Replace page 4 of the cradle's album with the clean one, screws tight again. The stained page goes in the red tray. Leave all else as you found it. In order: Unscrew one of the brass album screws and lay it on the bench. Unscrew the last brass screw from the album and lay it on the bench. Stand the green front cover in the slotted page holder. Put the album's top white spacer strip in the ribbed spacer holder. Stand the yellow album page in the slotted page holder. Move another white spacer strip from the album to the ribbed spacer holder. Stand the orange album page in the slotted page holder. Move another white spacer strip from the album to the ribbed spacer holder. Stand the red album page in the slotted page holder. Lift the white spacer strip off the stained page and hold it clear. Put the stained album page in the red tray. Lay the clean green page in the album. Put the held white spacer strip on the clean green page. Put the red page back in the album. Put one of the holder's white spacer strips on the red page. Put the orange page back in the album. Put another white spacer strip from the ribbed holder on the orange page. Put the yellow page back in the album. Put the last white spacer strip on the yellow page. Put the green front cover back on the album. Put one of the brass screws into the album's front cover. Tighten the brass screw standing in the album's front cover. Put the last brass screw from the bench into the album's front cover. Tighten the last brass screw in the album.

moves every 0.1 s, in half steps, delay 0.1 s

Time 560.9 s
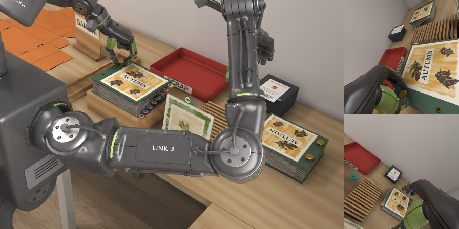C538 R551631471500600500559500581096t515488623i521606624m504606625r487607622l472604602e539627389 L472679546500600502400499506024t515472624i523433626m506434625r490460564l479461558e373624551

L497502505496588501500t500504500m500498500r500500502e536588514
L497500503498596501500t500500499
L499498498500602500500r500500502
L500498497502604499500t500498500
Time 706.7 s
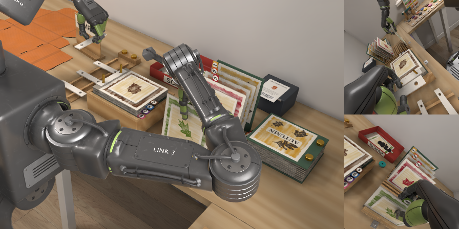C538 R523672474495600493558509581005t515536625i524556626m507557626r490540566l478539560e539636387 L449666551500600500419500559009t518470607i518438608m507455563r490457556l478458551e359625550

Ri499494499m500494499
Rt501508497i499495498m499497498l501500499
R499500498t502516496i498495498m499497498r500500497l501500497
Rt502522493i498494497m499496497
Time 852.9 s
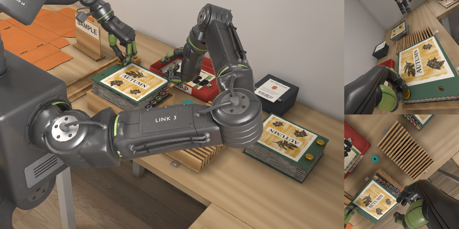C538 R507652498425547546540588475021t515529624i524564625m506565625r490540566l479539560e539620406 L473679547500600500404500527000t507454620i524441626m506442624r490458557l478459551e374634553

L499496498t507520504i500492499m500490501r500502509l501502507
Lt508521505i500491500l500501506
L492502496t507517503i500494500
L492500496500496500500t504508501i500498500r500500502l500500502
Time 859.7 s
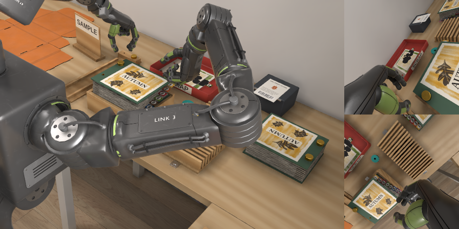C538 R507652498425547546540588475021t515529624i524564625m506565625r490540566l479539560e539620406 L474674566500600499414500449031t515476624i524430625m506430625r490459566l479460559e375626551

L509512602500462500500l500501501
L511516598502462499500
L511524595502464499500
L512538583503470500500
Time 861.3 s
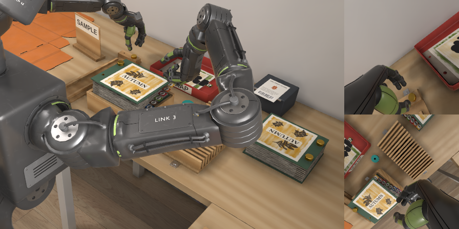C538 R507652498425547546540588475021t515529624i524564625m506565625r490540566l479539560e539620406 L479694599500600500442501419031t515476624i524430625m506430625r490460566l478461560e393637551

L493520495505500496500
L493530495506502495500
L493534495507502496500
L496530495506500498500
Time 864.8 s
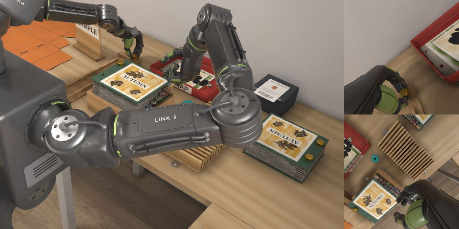C538 R507652498425547546540588475021t515529624i524564625m506565625r490540566l479539560e539620406 L478703598504600506441507419014t515467624i523438625m506439625r490458556l478458551e390641551

Lm500505498
Lt501490497
hold
L496496498
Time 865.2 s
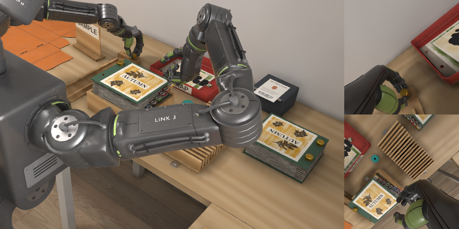C538 R507652498425547546540588475021t515529624i524564625m506565625r490540566l479539560e539620406 L478703598504600506441507419014t515467623i524438625m506439625r490457556l478458551e390641551

L496490498
L497482500
L499468498
L498454494500498500500e496474498
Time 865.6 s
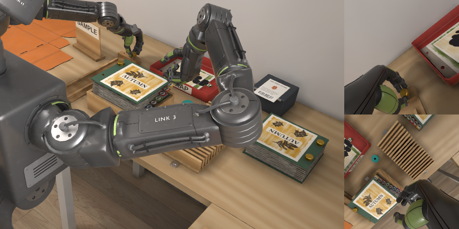C538 R507652498425547546540588475021t515529624i524564625m506565625r490540566l479539560e539620406 L478699598504600506441507419014t515467623i524438625m506439625r490457556l478458551e390640551

L494438487497490500500e499462498
L492426478496480501500
L489422462494468502500
L486424446494456502500
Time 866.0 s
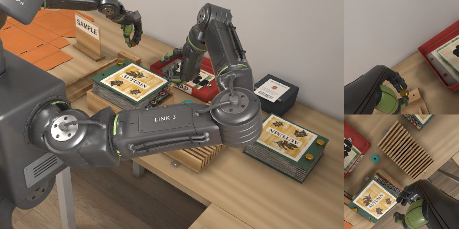C538 R507652498425547546540588475021t515529624i524564625m506565625r490540566l479539560e539620406 L477685594503600504453504412014t515467623i524438625m506439625r490457556l478458551e389631551

L482432432494446502500
L479446421493438504500e527452483
L476462416495436504500e536458480
L475474411497436503500e539468481
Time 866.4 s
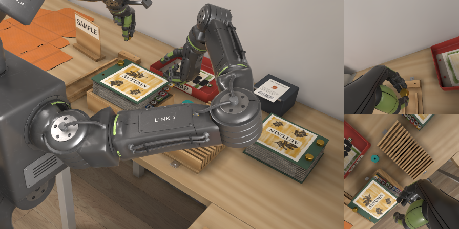C538 R507652498425547546540588475021t515529624i524564625m506565625r490540566l479539560e539620406 L473674578501600501494501400014t515467623i524438625m506439625r490457556l478458551e393621548

L473486408498436501500e537478482
L473490405498436501500e540472477
L473492405498436501500e547454466
L473490405498436501500e545442457
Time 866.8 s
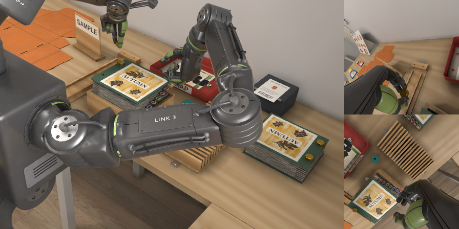C538 R507652498425547546540588475021t515529624i524564625m506565625r490540566l479539560e539620406 L467671556501600501545501411014t515467623i524438625m506439625r490457556l478458551e401614543

L472490404497436503500e543440451
L471492407497438503500e539442447
L474494412498442501500e534448448
L477500423498448501500e530458454
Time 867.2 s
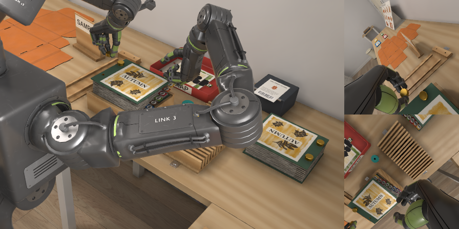C538 R507652498425547546540588475021t515529624i524564625m506565625r490540566l479539560e539620406 L462669539500600501576501435014t515467623i524438625m506439625r490457556l478458551e409601532

L481508440497460500500e521478472
L485512460497472500500
L489514478
L492512491500496500500
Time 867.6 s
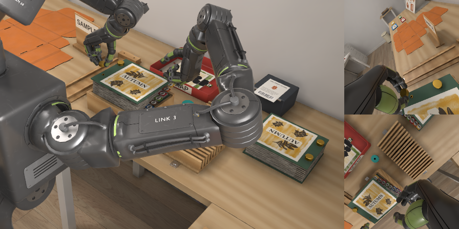C538 R507652498425547546540588475021t515529624i524564625m506565625r490540566l479539560e539620406 L459672529500600500588500452014t515467623i524438625m506439625r490457556l478458551e412599528

L496506495500498500500
hold
hold
hold
L498502501
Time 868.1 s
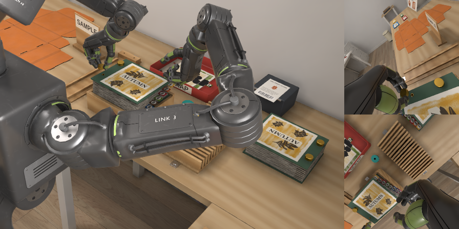C538 R507652498425547546540588475021t515529624i524564625m506565625r490540566l479539560e539620406 L459673529500600500588500453014t515467623i524438625m506439625r490457556l478458551e412599528

L500506503
L501512504
L499514506
L499512506
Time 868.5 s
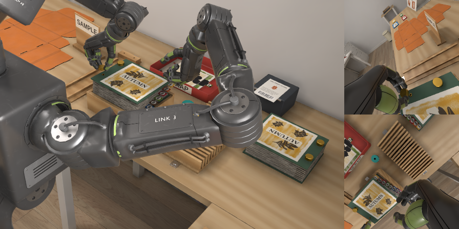C538 R507652498425547546540588475021t515529624i524564625m506565625r490540566l479539560e539620406 L460675530500600500588500453014t515467623i524438625m506439625r490457556l478458551e413601529

L500508503
hold
L497500500
L497498500
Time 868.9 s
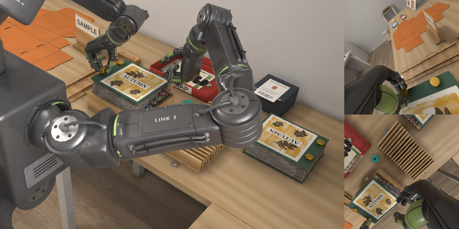C538 R507652498425547546540588475021t515529624i524564625m506565625r490540566l479539560e539620406 L460677531500600500588500453014t515467623i524438625m506439625r490457556l478458551e414602529

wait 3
L497500500
L497506500
L496510498
hold
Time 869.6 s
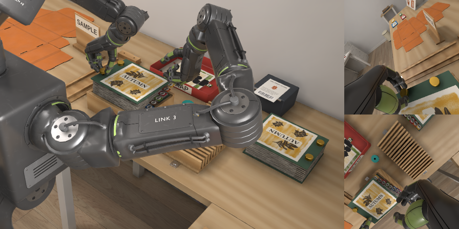C538 R507652498425547546540588475021t515529624i524564625m506565625r490540566l479539560e539620406 L460678530500600500588500453014t515467624i523439625m506439625r490457556l478458551e414602530

L497502500
L497500500
hold
L497500500499502498500
L497500500499518498500
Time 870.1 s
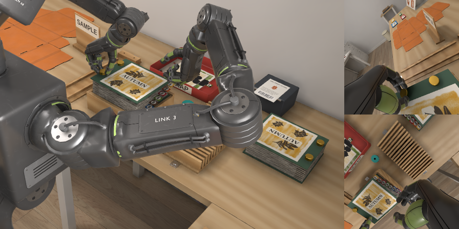C538 R507652498425547546540588475021t515529624i524564625m506565625r490540566l479539560e539620406 L460678531500600500587500451014t515467624i523439625m506439624r490457556l478458551e414602530

L497500497500538500500
L497500497500566500500
L499500498500590500500t499489497m500504499e464478507
L499500498500604500500
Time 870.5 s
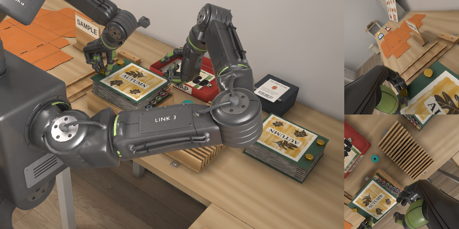C538 R507652498425547546540588475021t515529624i524564625m506565625r490540566l479539560e539620406 L460678530499600500551500414014t515467624i523439625m506439625r490457556l478458551e409599531

L499500498500606497500
L499500498499604498500e427492528
L497500497500606500500
L497500497500604500500
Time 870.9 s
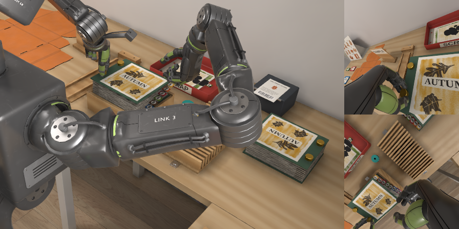C538 R507652498425547546540588475021t515529624i524564625m506565625r490540566l479539560e539620406 L460678530499600500485500401014t514467624i523439625m506439625r490457556l478458551e394598536

L497500497499604498500e400524537
L497500497499606498500
L497500497500604497500e404538526
L497500497500592497500
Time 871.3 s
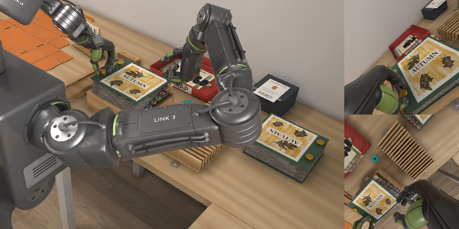C538 R507652498425547546540588475021t515529624i524564625m506565625r490540566l479539560e539620406 L460678530499600500421499439014t513467624i523439625m506438625r490457556l478458551e373604543

L497500497499582498500t502489497e444520508
L499500496499574498500
L500500497499572498500
L500498497500570500500e481562524
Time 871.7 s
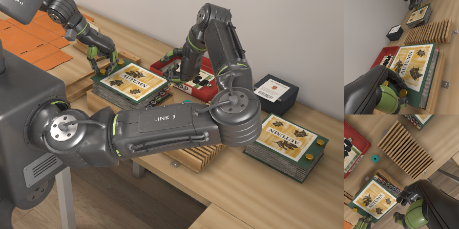C538 R507652498425547546540588475021t515529624i524564625m506565625r490540566l479539560e539620406 L460679530500600500400500491014t513467624i523440625m506439625r490457556l478458551e364609545

L500498497500570500500t503489497e490588532
L499500498500574500500e501606533
L499500498500580500500e522598526
L499500498500590500500
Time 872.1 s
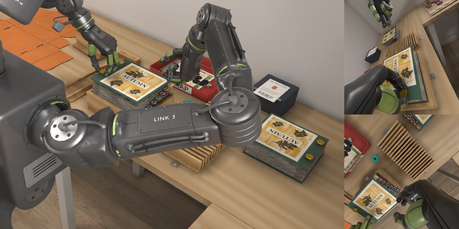C538 R507652498425547546540588475021t515529624i524564625m506565625r490540566l479539560e539620406 L460679530500600501414500551014t515468624i523440625m506439625r490457556l478458551e364628551

L497500497498598501500
L497498497498604501500
L497498497500606500500
L497498497500580500500e573510497
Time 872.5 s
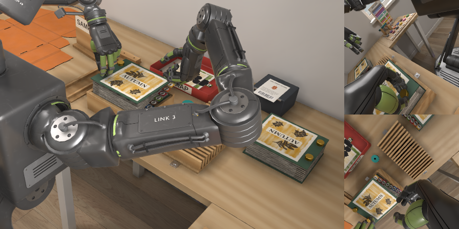C538 R507652498425547546540588475021t515529624i524564625m506565625r490540566l479539560e539620406 L460679530501600500463500593014t515468624i523440625m506439625r490457556l478458551e379637553

L497498497498538501500
L497498497500510503500
hold
Li500504499m500503499
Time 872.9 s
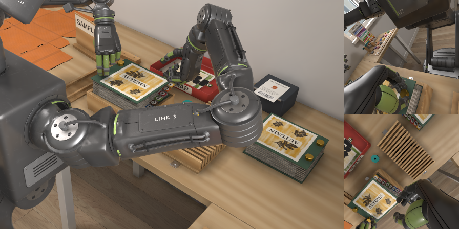C538 R507652498425547546540588475021t515529624i524564625m506565625r490540566l479539560e539620406 L460679530501600500479500598014t516468624i523440625m506440625r490457556l478458551e384636552

Lt500494499i500502500m500501500
L499500498500496500500t500501500i500499500m500499500
L500500500500486500500t500503500i499498500m500498500
L499500498500470500500t500504500i500496500m500496500
